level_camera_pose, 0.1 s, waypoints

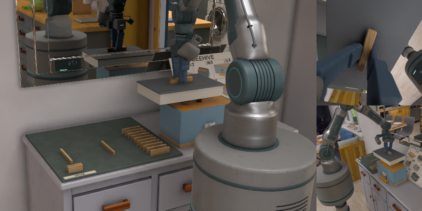R 109 508 1751, 2 100 -3, 51 -4 -86, 17. Base. Camera 748, 1 33 94, 100 -3 0
R527627688502600497551496414017 B500500500

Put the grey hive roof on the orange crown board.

R540627690502600497551496414009
